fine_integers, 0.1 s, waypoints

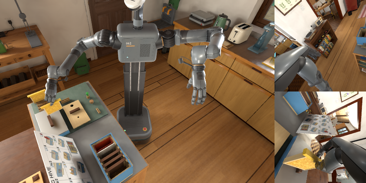R 358 -623 200, 28 -42 -87, 95 25 18, 3, tips 16 32 124, 25 59 125, 6 45 64, -13 42 57. L 557 252 443, 0 0 -100, -100 0 0, 96, tips 17 13 122, 29 -106 123, 6 -107 125, -18 -107 121. Base. Camera 1123 -123 1088, -68 9 -73, 9 99 3
35818,-62302,19987,16522,20499,-2116,295,1598,3230,12372,2453,5870,12522,560,4480,6358,-1349,4217,5672,55716,25159,44342,-22209,22219,12,9600,1685,1263,12196,2906,-10597,12349,560,-10689,12459,-1799,-10703,12099,0,0,0

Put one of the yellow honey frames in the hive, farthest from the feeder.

39779,-58478,20688,16541,20467,-1979,0,1748,4145,12134,2358,4985,12222,560,4491,6360,-1328,4140,5725,55709,25191,44334,-22208,22229,2,9600,1684,1263,12196,2906,-10597,12349,560,-10689,12459,-1799,-10703,12099,1,-3,-1
